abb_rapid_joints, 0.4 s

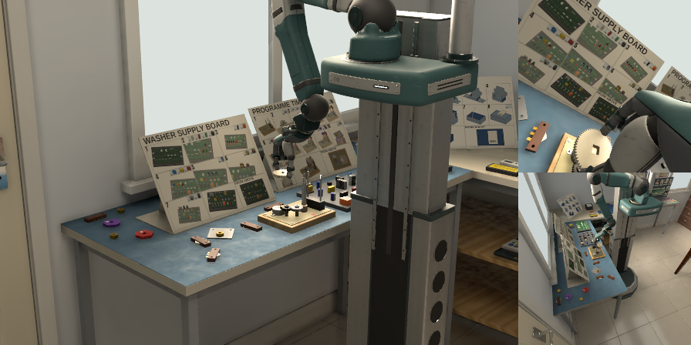R joints 98 72 135 -65 8, 37 -324 957, 7 -3 -100, -25 -97 2, 35, tips 15 8 124, 15 73 125, 6 45 65. Torso joints 942. Base. Camera 1564 1132 1625, -67 -68 -31, -71 70 -1
MoveAbsJ [98.2,72.2,135.1,-65.4,7.6], vmax, fine, tool0;
g_MoveTo 35.3;
Set_thumb [15.3,8.4,124.5];
Set_index [14.9,72.6,125.2];
Set_middle [6.4,44.7,65.1];
Set_torso [942.3];
Set_base [0.0,0.0,0.0];

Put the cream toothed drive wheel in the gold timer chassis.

MoveAbsJ [97.7,72.1,135.1,-65.0,8.1], vmax, fine, tool0;
g_MoveTo 20.1;
Set_thumb [15.4,15.5,124.4];
Set_index [15.5,66.7,124.3];
Set_middle [6.4,44.7,65.0];
Set_base [-77.9,1.2,-1.8];
